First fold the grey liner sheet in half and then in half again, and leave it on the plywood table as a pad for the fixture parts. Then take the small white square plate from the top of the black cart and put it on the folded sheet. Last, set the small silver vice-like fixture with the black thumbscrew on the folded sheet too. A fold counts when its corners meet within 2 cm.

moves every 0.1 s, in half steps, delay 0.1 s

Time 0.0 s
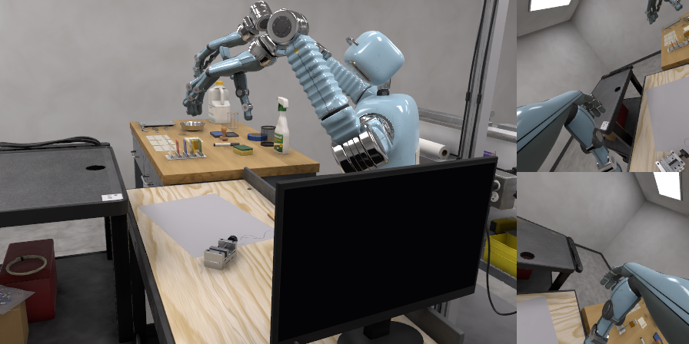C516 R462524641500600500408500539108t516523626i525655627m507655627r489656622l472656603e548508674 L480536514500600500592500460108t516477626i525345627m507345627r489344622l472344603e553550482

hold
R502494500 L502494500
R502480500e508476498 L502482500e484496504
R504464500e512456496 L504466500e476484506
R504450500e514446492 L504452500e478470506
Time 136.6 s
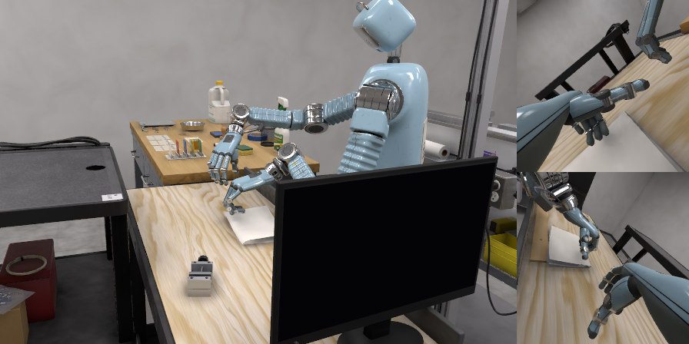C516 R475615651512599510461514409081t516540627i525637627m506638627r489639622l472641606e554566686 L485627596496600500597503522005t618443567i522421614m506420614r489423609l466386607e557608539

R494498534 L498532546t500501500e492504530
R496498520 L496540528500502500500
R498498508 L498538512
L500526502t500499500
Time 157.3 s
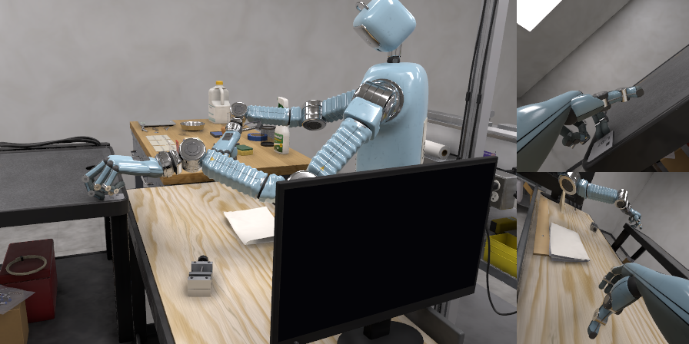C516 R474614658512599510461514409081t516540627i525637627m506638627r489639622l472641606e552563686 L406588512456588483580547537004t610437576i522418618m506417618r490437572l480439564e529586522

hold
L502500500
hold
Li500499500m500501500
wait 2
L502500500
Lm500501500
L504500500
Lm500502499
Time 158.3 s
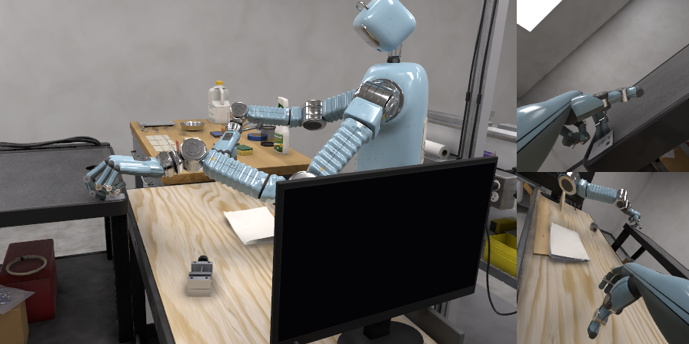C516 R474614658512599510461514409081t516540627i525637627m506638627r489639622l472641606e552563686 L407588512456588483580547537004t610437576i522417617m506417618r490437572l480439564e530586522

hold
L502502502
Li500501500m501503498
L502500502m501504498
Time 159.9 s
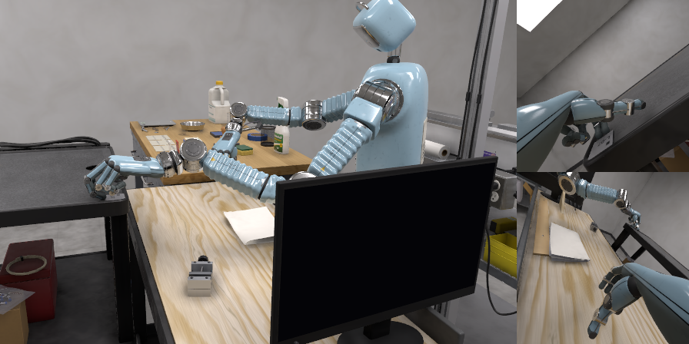C516 R474614658512599510461514409081t516540627i525637627m506638627r489639622l472641606e552563687 L407588512456588483580547536005t600439596i522417618m505417617r490437572l479440565e530586522

Lt495499505m500502501
L502500502502498500500t495499505
L502500500t495499505
L502498500t495499504m500502499
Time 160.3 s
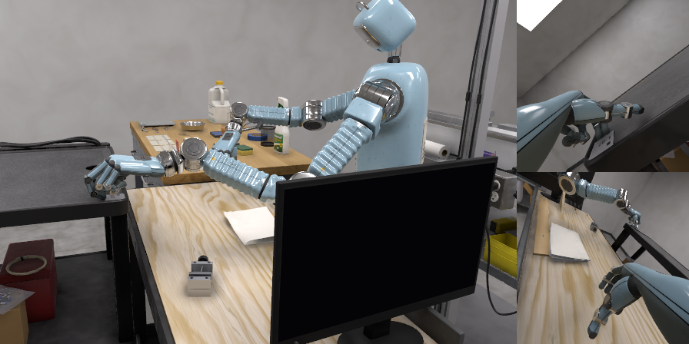C516 R474614657512599510461514409081t516540627i525637627m506638627r489639622l472641606e552563686 L407588512456588484580547537004t593438602i522417618m505417619r490437572l479440565e530587522

L502494500t494499504m500502498
L502488500t494499504m500502497
L504482502t494499504
L506482502t495498504m500501497
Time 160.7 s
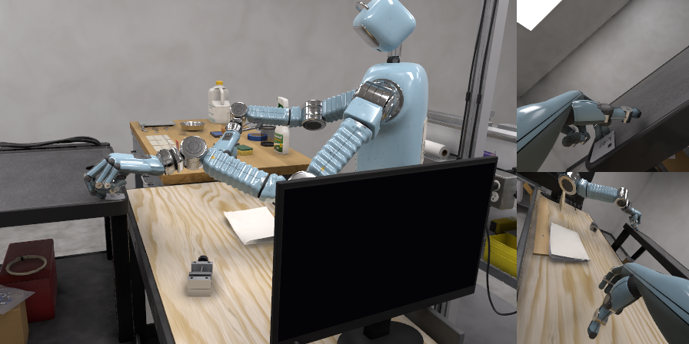C516 R474614657512599510461514409081t516540627i525637627m506638627r489639622l472641606e552563686 L407586512456588484580547537003t586436608i522418618m505417618r490437572l479440565e530586522

L508480504t495498504
L510480504t494498504m500502497
L512482504t494498504m500504498
L512484506t494502503i500499500m500505499
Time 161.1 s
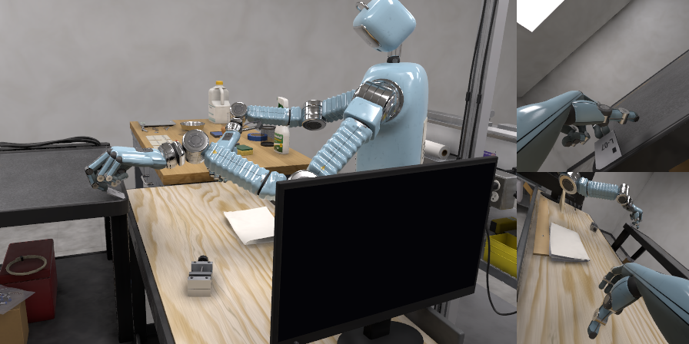C516 R474614658512599510461514409081t516540627i525637627m506638627r489639622l472641606e552563686 L408582513456588484580547537002t580435613i522417618m505416616r490437572l479440565e529585521

L514486506t495506503m500505500e506498488
L516488506t494505503m500505501
L516490506t494506503m500504502
L516494506t494505503i500501500
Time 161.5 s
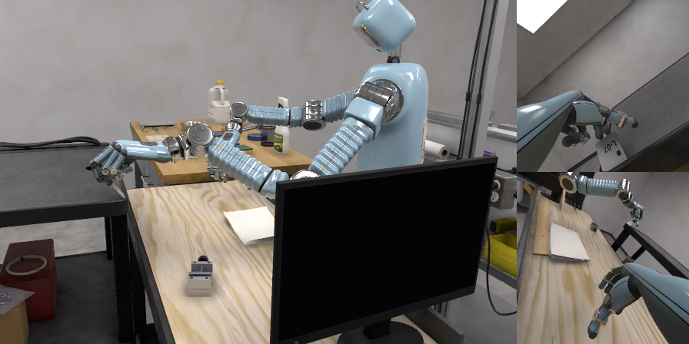C516 R474614657512599510461514409081t516540627i525637627m506638627r489639622l472641606e552563687 L411578514456588484580547537006t573439617i522417618m505417618r490437572l479440565e530585519

L516498506t494505503m500503500
L514502506t494504502m500501498
L512504506t494503502m500500497
L510504504t493502502m500498498
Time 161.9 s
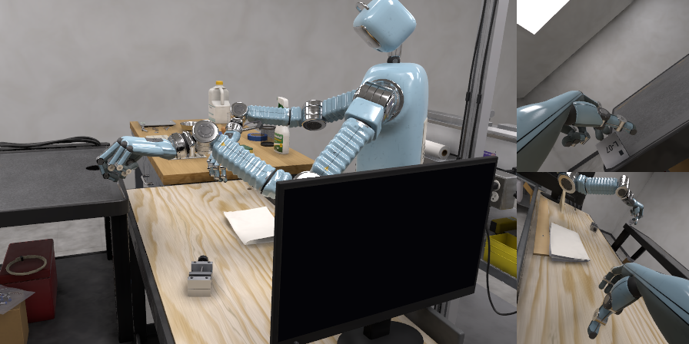C516 R474614658512599510461514409081t516540627i525637627m506638627r489639622l472641606e552563687 L414577515456588484580547537011t565445620i522418618m505418617r490437572l479440565e532586518

L508502502t493502502m500496499
Lt493502502m500496501
Lt493501502m500497503
Lt493500502i500499500m500501502
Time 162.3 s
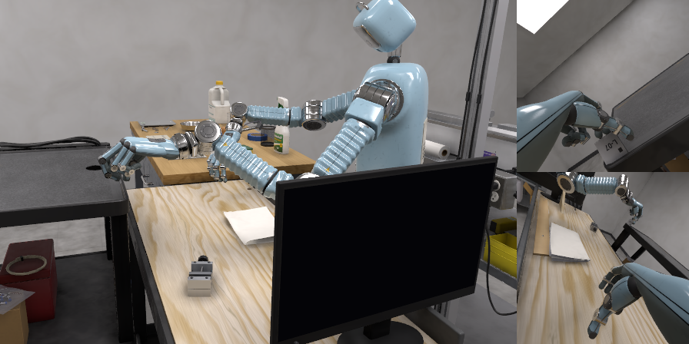C516 R474614658512599510461514409081t516540627i525637627m506638627r489639622l472641606e552563687 L415577516456588484580547537015t557448623i522417618m505414616r490437572l479440565e533586518

Lt493500502
Lt493500502m500503499
Lt493500501
Lt493500501m500502499
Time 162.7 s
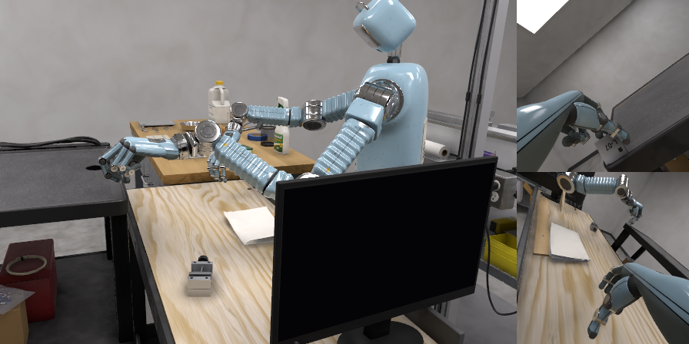C516 R474614658512599510461514409081t516540627i525637627m506638627r489639622l472641606e552563687 L415577516456588484580547538015t548448625i522417618m505416618r490437572l479440565e533586518

Lt493500501i500501500m500502500
Lt493501501
Lt493501501
Lt493501501m500499500
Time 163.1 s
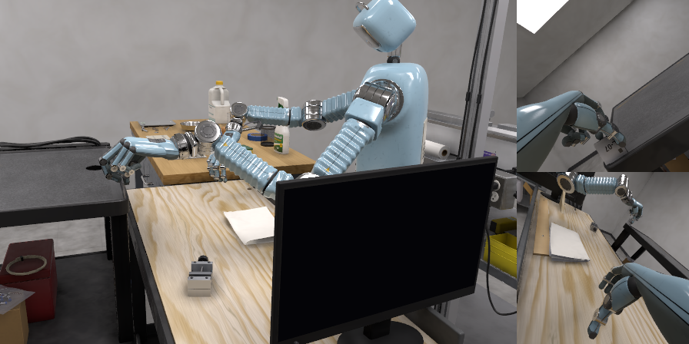C516 R474614658512599510461514409081t516540627i525637627m506638627r489639622l472641606e552563687 L415577516456588484580547538012t539446627i522417618m505418617r490437572l479440565e533586518

Lt493501501
Lt493501501
Lt493500500
Lt493500500
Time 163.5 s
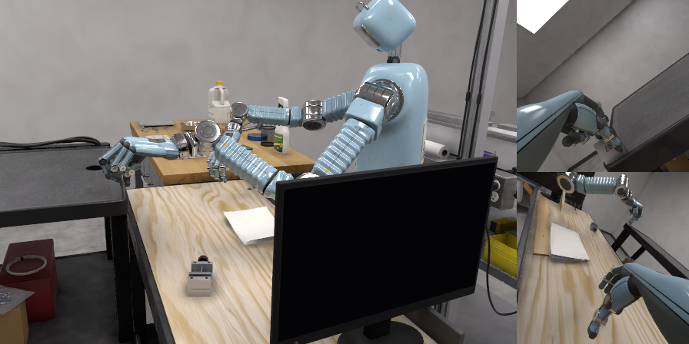C516 R474614658512599510461514409081t516540627i525637627m506638627r489639622l472641606e552563687 L415577516456588484580547538013t531447628i522417618m505417617r490437572l479440565e533586518

L500500500502500498500
L500500500504502492500t495500500
L498502498504502484500t495500500
L498504498506502480500t495500500
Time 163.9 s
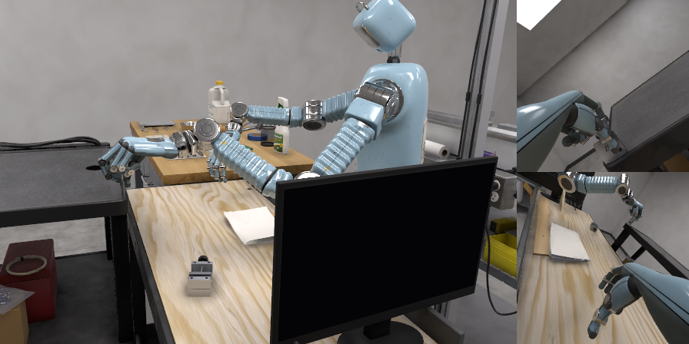C516 R474614658512599510461514409081t516540627i525637627m506638627r489639622l472641606e552563687 L415578516460590486582542538012t524446628i522417618m505417617r490437572l479440565e532585517

L496504498508502478500t495500500
L496504498510502476500t495499500
L496504498510502476500
L498504498510502476500
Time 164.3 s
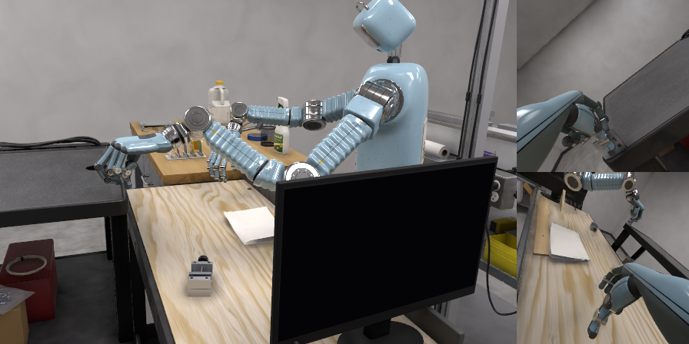C516 R474614658512599510461514409081t516540627i525637627m506638627r489639622l472641606e552563687 L415579515476597492589525539012t517445628i522417618m505417617r490437572l479440565e526579517

L498504498510500474500
L498504500510500474500
L496502500508502476500
L496504500508502476500
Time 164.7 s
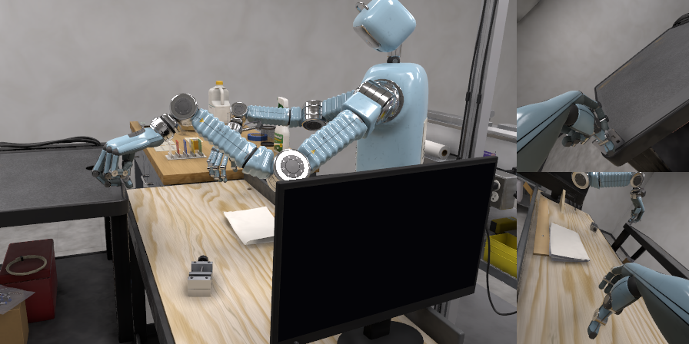C516 R474614658512599510461514409081t516540627i525637627m506638627r489639622l472641606e552563687 L415581515495600500592504539011t516445628i522417618m505417617r490437572l479440565e520572518

L498504498508502476500
L498502498508502476500
L498502500508502480500t500499500
L500500500504502488500i500499500
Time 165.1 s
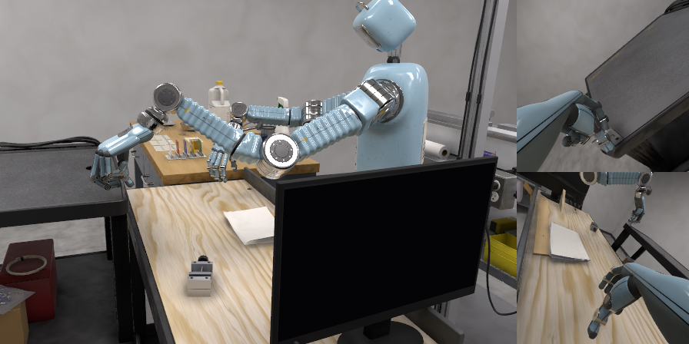C516 R474614658512599510461514409081t516540627i525637627m506638627r489639622l472641606e553563687 L415582515514599506592484537012t516445628i522417618m505417617r490437572l479440565e513563521

L502500500502502494500t500498499
Lt500497499
hold
Lt500499500i500501500m500501500
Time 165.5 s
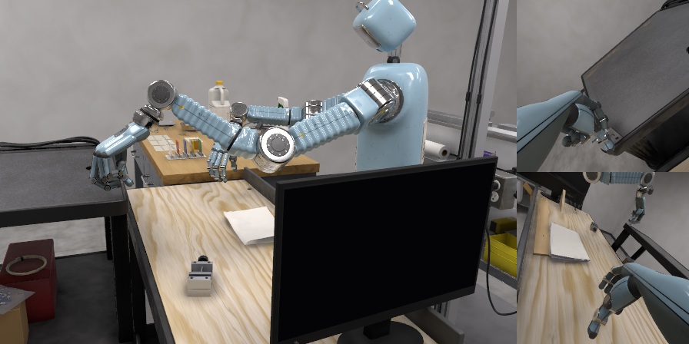C516 R474614658512599510461514409081t516540627i525637627m506638627r489639622l472641606e552563687 L415582516519598508591480536010t516443627i522416618m505416618r490437572l479440565e510560522

Lt499503500i500502500
Lt499506501i500503500m500503500
hold
Lt500501500i500500499m500500499
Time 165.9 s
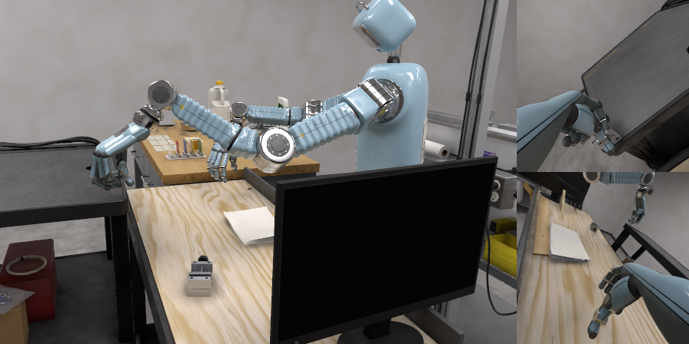C516 R474614658512599510461514409081t516540627i525637627m506638627r489639622l472641606e552563687 L415582516518598508591480536012t516446628i523418618m505418618r490437572l479440565e510560522

Lt501498500m500499500
Lt502496499
Lt502495499
Lt501495499m500499500
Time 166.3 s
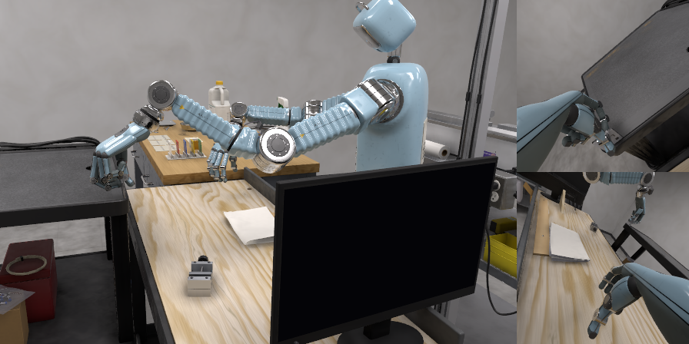C516 R474614657512599510461514409081t516540627i525637627m506638627r489639622l472641606e552563687 L415582516518598508591480536012t517445628i523417617m505417618r490437572l479440565e510560522

Lt500494499i501495503m500495503
Lt496498501i501495503m500495504
L502502500t497488499i501495503m500495503
Lt497488499i502495503m501494503
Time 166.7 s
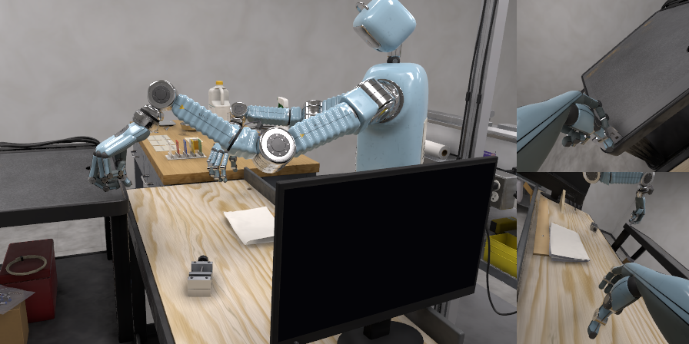C516 R474614657512599510461514409081t516540627i525637627m506638627r489639622l472641606e552563687 L415582516518598508591480536011t515439628i524412620m505412621r490437572l479440565e510560522

Lt499489499i502494503m501494503
Lt501489498i501494502m500494503
Lt502489498i501494502m500496502
Lt503489498i500498502m500498502
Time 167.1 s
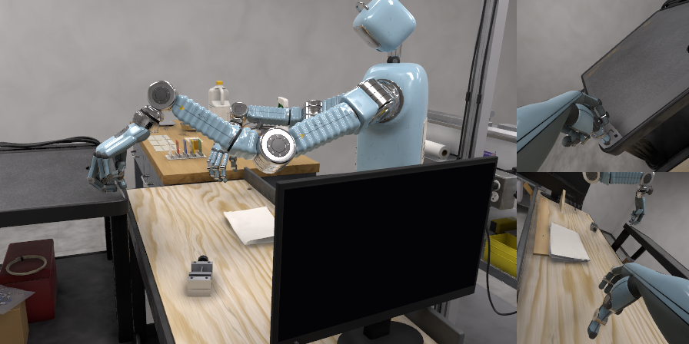C516 R474614658512599510461514409081t516540627i525637627m506638627r489639622l472641606e552563687 L415582515518598508591480536004t514425626i525405623m506405624r490437572l479440565e510560522

Lt504489497i500501501m500499502
Lt504490497i499503501m500501502
Lt504490496i499503501
Lt503495498m499503501
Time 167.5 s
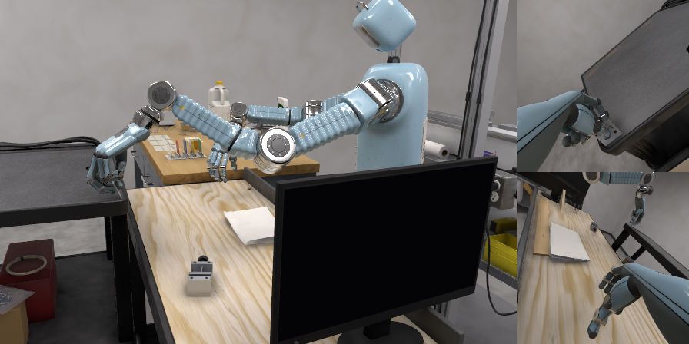C516 R474614658512599510461514409081t516540627i525637627m506638627r489639622l472641606e552563687 L415582515518598508591480536000t517418625i526402626m506401627r490437572l479440565e510560522

Lt501496499i500503502m499504501
Lt499496499m499505500
hold
hold
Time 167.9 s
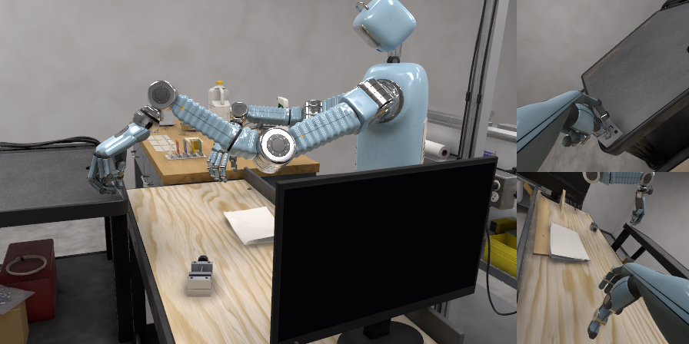C516 R474614658512599510461514409081t516540627i525637627m506638627r489639622l472641606e552563687 L415582515518598508591480536000t518418626i527402628m505403629r490437572l479440565e510560522

L502498500
hold
hold
L500476502498500498500
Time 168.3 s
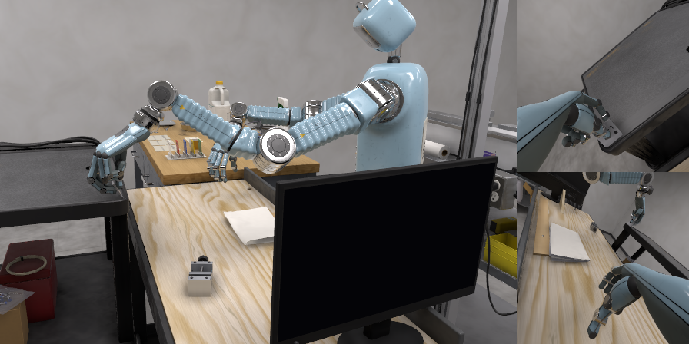C516 R474614658512599510461514409081t516540627i525637627m506638627r489639622l472641606e552563687 L415582515518598508591480536000t517418626i527402629m505403629r490437572l479440565e510560522

L506458508498500496500
L530462528500504496500
L556480548502510494500
L570496562504514492500
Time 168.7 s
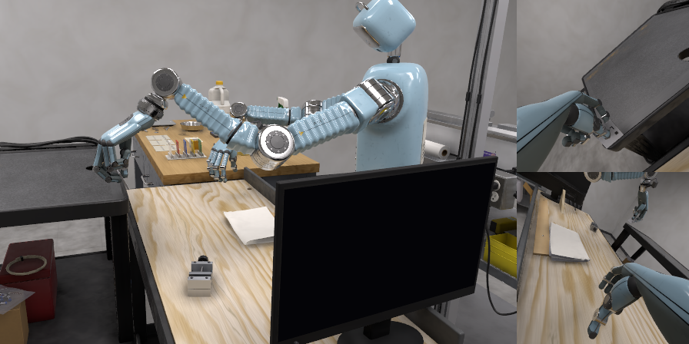C516 R474614658512599510461514409081t516540627i525637627m506638627r489639622l472641606e552563687 L420575520521598507592478534000t517418625i527401629m505403629r490437572l479440565e510558522

L576506568504516490500
L578516572502514490500
L576524574502512492500
L572532576502510492500e524536496
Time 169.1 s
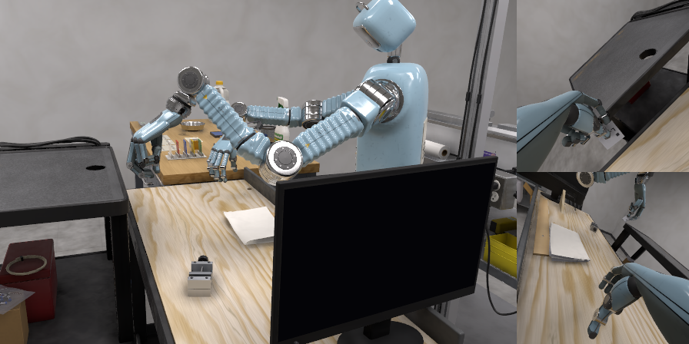C516 R474614657512599510461514409081t516540627i525637627m506638627r489639622l472641606e552563686 L437577535526596506593473524000t517418625i527401629m505403629r490437572l479440565e515567521

L568536576502508492500e526518478
L566538574502508494500e526504468
L568540576502510494500e522496468
L568540576502510494500e516490472
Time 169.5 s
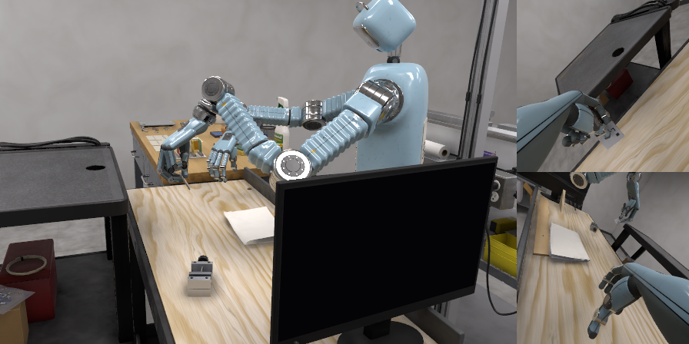C516 R474614658512599510461514409081t516540627i525637627m506638627r489639622l472641606e552563687 L451585551530595504594470518000t517418625i527401629m505403629r490437572l479440565e521573517

L568540576504510494500e508484476
L568540576504508494500e502478480
L566538576502508494500e494474488
L566538576502510494500e486472498
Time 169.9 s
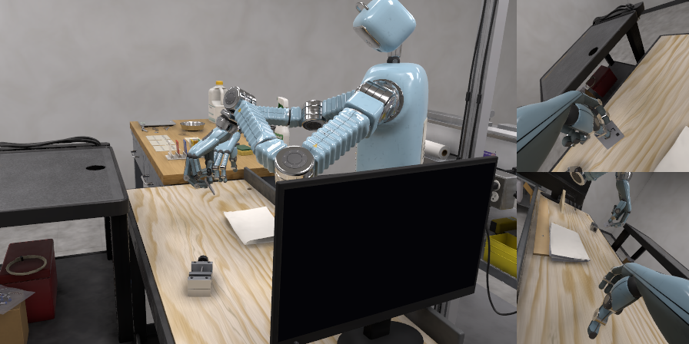C516 R474614658512599510461514409081t516540627i525637627m506638627r489639622l472641606e552563687 L466594567533594502594467511000t517418625i527401629m505403629r490437572l479440565e523570511

L568540578504510494500e482478504
L568542576504508494500e478488518
L568542572502508494500e476498528
L568546570e480514540
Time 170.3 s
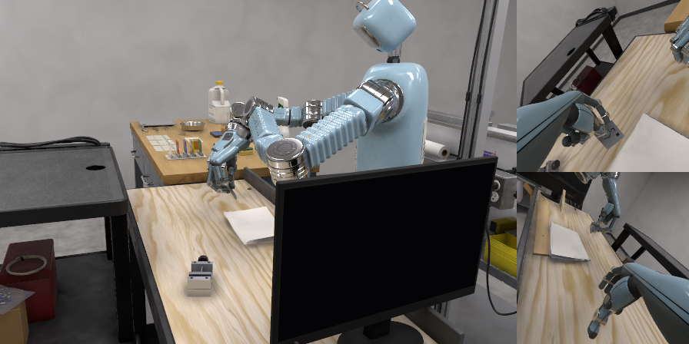C516 R474614658512599510461514409081t516540627i525637627m506638627r489639622l472641606e552563687 L481603584537593501593463505000t517418625i527401629m505403629r490437572l479440565e519565513

L568548568e480520546
L564546564e484528550
L558544556e488528550
L546536544e488516540
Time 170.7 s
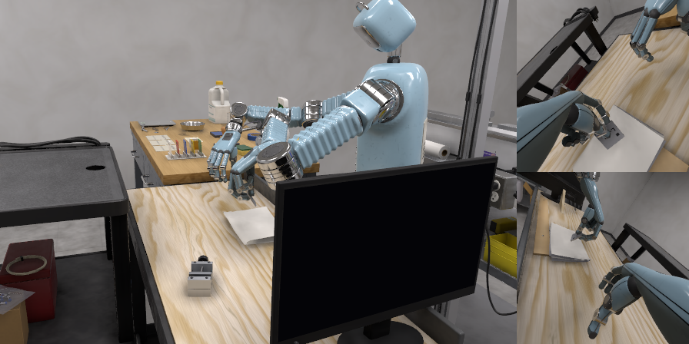C516 R474614658512599510461514409081t516540627i525637627m506638627r489639622l472641606e552563687 L496614598538593501593462503000t517418625i527401629m505403629r490437572l479440565e515570523

L534526532e492512530
L518514516
L506504506
L502500500
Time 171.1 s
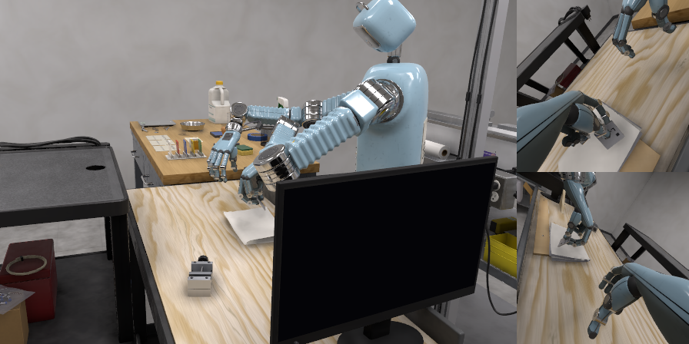C516 R474614658512599510461514409081t516540627i525637627m506638627r489639622l472641606e552563687 L502619604538593501593462503000t517418625i527401629m505403629r490437572l479440565e513573530

hold
hold
hold
L500512500
L500524500
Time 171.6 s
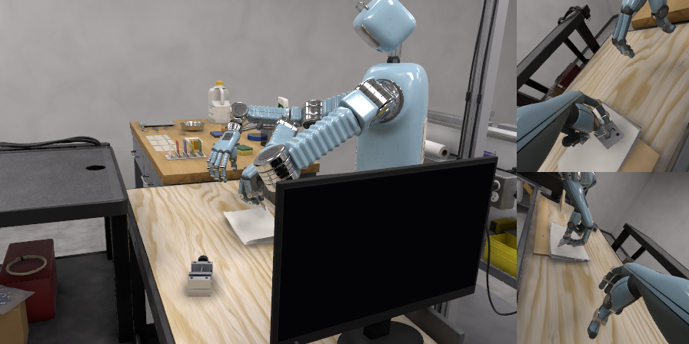C516 R474614658512599510461514409081t516540627i525637627m506638627r489639622l472641606e552563687 L502619604538593501593462503000t517418625i527401629m505403629r490437572l479440565e513573530

L502528500
L500528500
L500526498
L502520498
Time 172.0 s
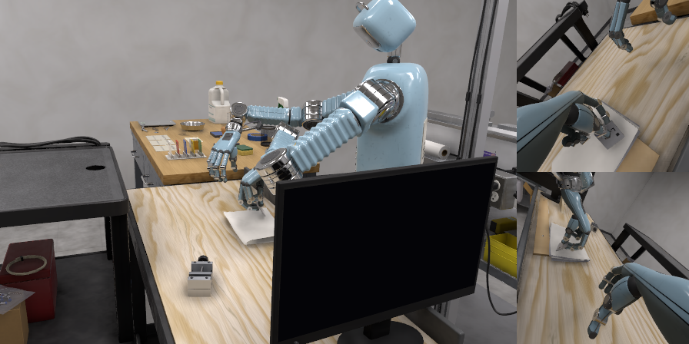C516 R474614658512599510461514409081t516540627i525637627m506638627r489639622l472641606e552563687 L502625604538592501592462503000t517418625i527401629m505403629r490437572l479440565e515575529

L502512500
L500504500
hold
hold
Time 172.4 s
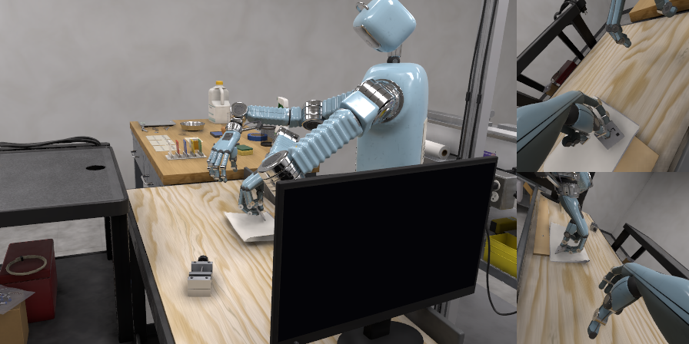C516 R474614658512599510461514409081t516540627i525637627m506638627r489639622l472641606e552563687 L502628604538593501592462503000t517418625i527401629m505403629r490437572l479440565e516576529

hold
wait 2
Lt499504501i499500498m501497498
Lt502506502i499499499
Lt503512503i499498498m501497498
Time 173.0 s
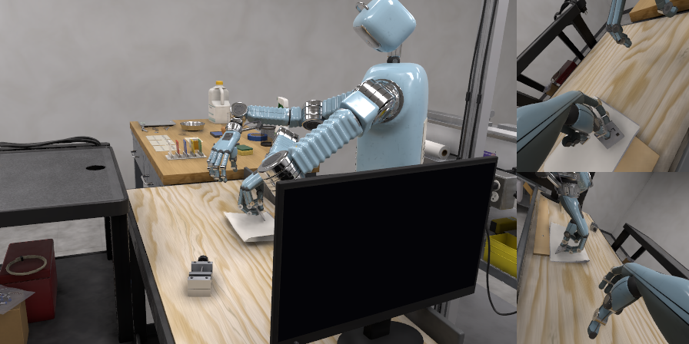C516 R474614658512599510461514409081t516540627i525637627m506638627r489639622l472641606e552563687 L502628604538593501592462503002t517419626i526401628m505401628r490437572l479440565e516576529

Lt503512503i499499499m501499499
Lt501510502i499501499m501501499
Lt499507501i499501500m501502500
Lt499502500
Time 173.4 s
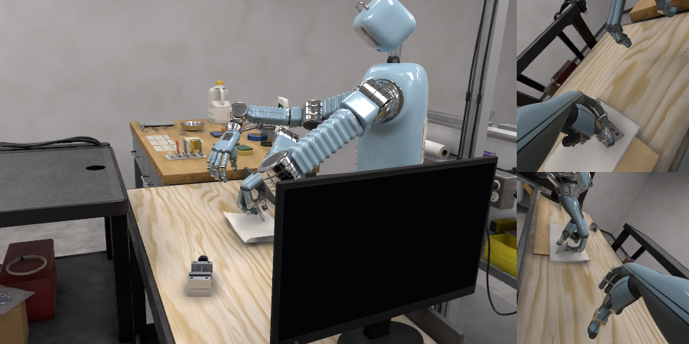C516 R474614658512599510461514409081t516540627i525637627m506638627r489639622l472641606e552563687 L502628604538593501592462503015t520432629i525400627m507400627r490437572l479440565e516576529

Lt499498500i500501501
Lt499498499
Lt499498500
Lt500499500
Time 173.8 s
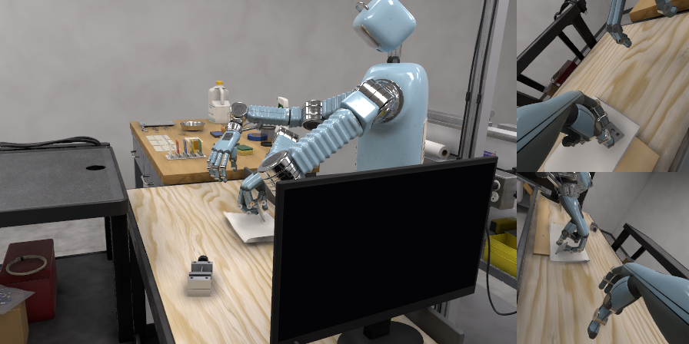C516 R474614658512599510461514409081t516540627i525637627m506638627r489639622l472641606e552563687 L502628604538593501592462503013t518431629i525401628m507401627r490437572l479440565e516576529

Lt500499500
hold
L498498500t500501500
L494496500t500499500
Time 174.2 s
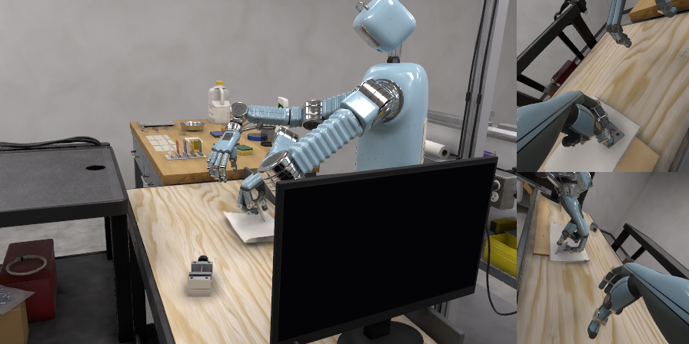C516 R474614658512599510461514409081t516540627i525637627m506638627r489639622l472641606e552563687 L502628604538593501592462503012t518430629i525402628m507401627r490437572l479440565e516576529

L490494500
L490496500
L492498500t500501500
L494498498t500502500
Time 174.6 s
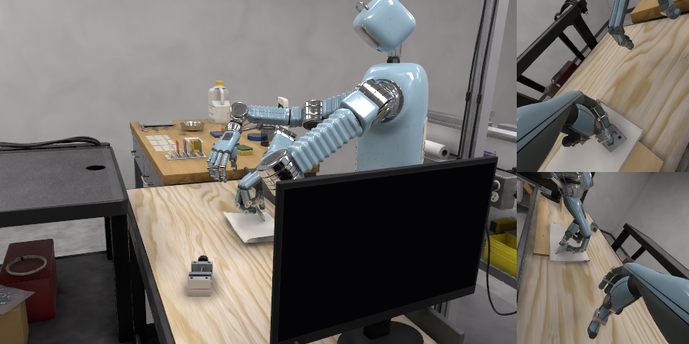C516 R474614658512599510461514409081t516540627i525637627m506638627r489639622l472641606e552563687 L499627604538593501592462503012t518430629i525402628m507401627r490437572l479440565e516576529

L494500498
L492506500t500499500
L492508500
L494508500
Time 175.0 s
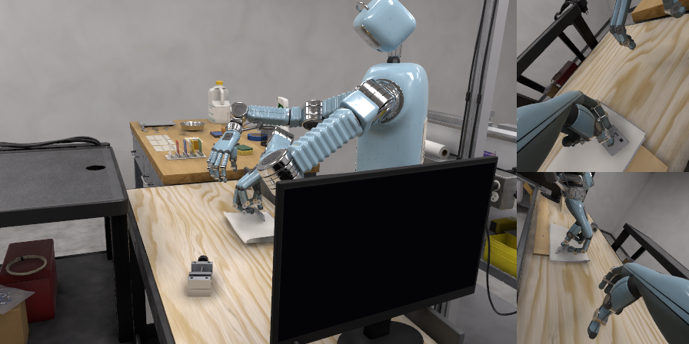C516 R474614658512599510461514409081t516540627i525637627m506638627r489639622l472641606e552563687 L498628604538593501592462503013t518431629i525402628m507401627r490437572l479440565e515575529

L496508500t500501500
L496508498
L496508498
L496508500t500499500
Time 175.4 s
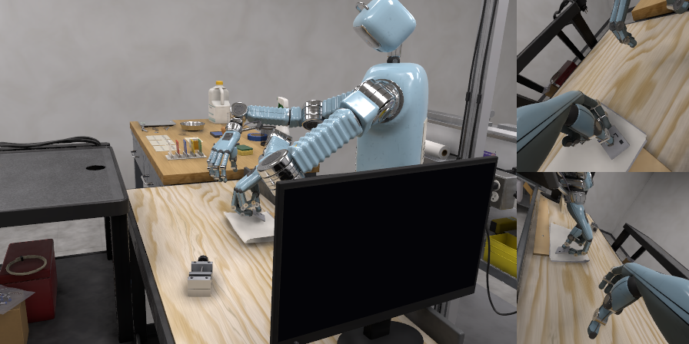C516 R474614658512599510461514409081t516540627i525637627m506638627r489639622l472641606e552563687 L496629604538593501592462503013t518431629i525402628m507401627r490437572l479440565e516576528

L496506500
L496504500
L494502500t500501500
L492500500
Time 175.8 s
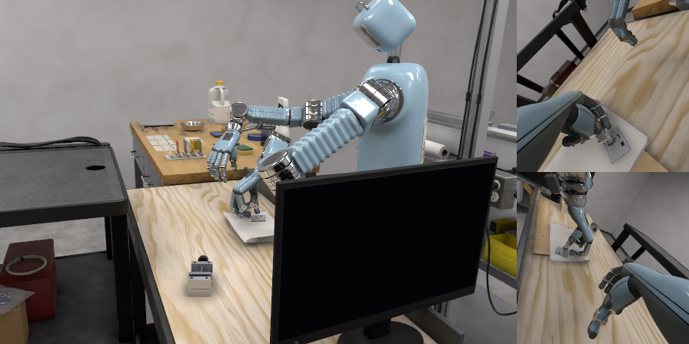C516 R474614658512599510461514409081t516540627i525637627m506638627r489639622l472641606e552563687 L495631604538593501592462503012t518430629i525402628m507401627r490437572l479440565e516576528

L490498500
L490498498t500499500
L488500498
L486498500
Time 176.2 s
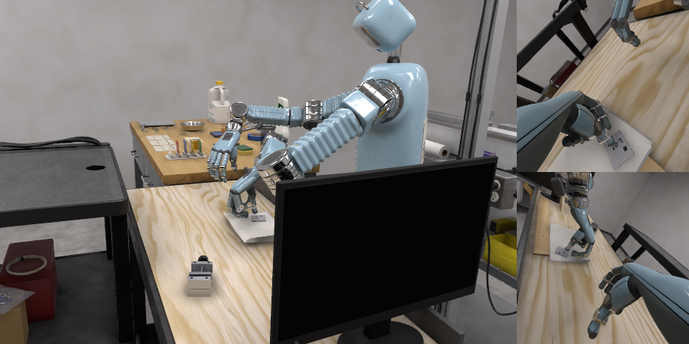C516 R474614658512599510461514409081t516540627i525637627m506638627r489639622l472641606e552563687 L493631604538593501592462503013t518431629i525402628m507401627r490437572l479440565e516575528

L486490500t500501500
L486482498
L484468498
L482454498t500499500e484472496
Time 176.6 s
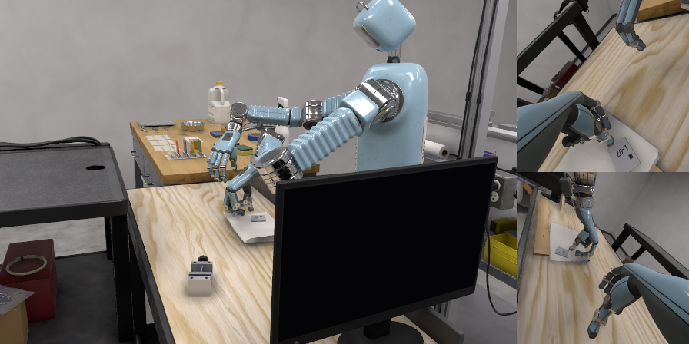C516 R474614658512599510461514409081t516540627i525637627m506638627r489639622l472641606e552563687 L490628603538593501592462503013t518431629i525402628m507401627r490437572l479440565e515574528

L482448498e482468498
L482450500e484472500
L488470500500502500500t500501500
hold
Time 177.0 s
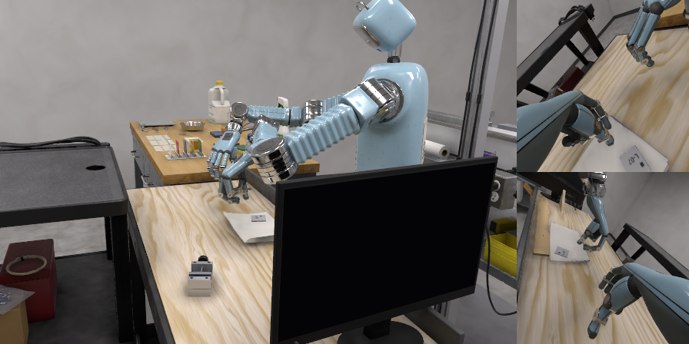C516 R474614658512599510461514409081t516540627i525637627m506638627r489639622l472641606e552563686 L486617603538593501593462503012t518430629i525402628m507401627r490437572l479440565e511568528

L500500500500500500500
Lt500499500
Li500499500
Lt500504500i501492502m500497501r500500501
Lt499519502i501477504m500483504r499498512l501500505
Lt499530501i501459503m500471504r497473543l502493533
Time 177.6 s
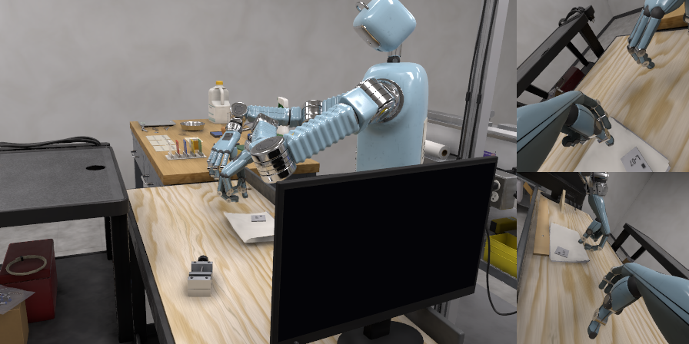C516 R474614658512599510461514409081t516540627i525637627m506638627r489639622l472641606e552563686 L485617603538593501593462502014t518431629i525400628m507401627r490437572l479440565e511567528

Lt499532499i499459500m500454500r496435552l497457553
Lt499528497i499468496m499466499r498411535l491416538
Lt499520496i499482495m499478498l491414507
Lt499513497m499487497r502466496l496449489
